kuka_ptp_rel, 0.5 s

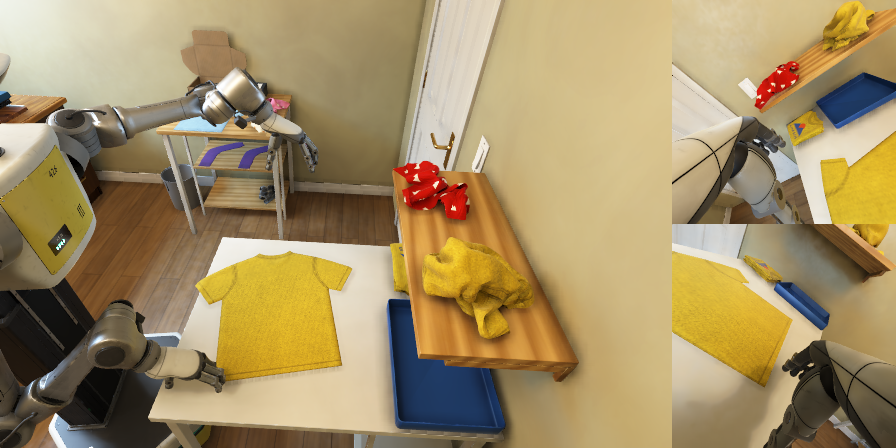R joints -9 14 -16 143 -1 -95 19, 413 -260 842, 0 0 -100, 100 0 0, 100, tips 9 -7 134, 25 109 136, 6 109 135, -11 110 131. L joints 76 53 -48 117 61 -99 72, 655 148 1177, 0 0 -100, -100 0 0, 100, tips 9 7 134, 25 -109 136, 6 -109 135, -11 -109 131. Torso joints 732. Base. Camera 683 -688 1697, 9 75 -65, 100 -9 4

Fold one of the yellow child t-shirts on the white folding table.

R: PTP_REL {A1 0.81, A2 -0.26, A3 -0.55, A4 -1.21, A5 -0.14, A6 0.42, A7 -0.02}
R: GRIP(61.8)
R: SET_thumb({thumb_x 3.0, thumb_y 15.6, thumb_z -0.1})
R: SET_index({index_x -0.2, index_y -16.9, index_z -0.8})
R: SET_middle({middle_x -0.1, middle_y -17.8, middle_z 0.0})
R: SET_ring({ring_x 0.1, ring_y -16.9, ring_z 0.0})
L: PTP_REL {A1 -6.19, A2 -0.69, A3 -3.10, A4 5.34, A5 -6.73, A6 1.22, A7 4.74}
L: GRIP(61.7)
L: SET_thumb({thumb_x 3.1, thumb_y -16.1, thumb_z -0.3})
L: SET_index({index_x -0.1, index_y 16.7, index_z -0.2})
L: SET_middle({middle_x -0.1, middle_y 17.8, middle_z 0.0})
L: SET_ring({ring_x 0.1, ring_y 17.7, ring_z 0.0})
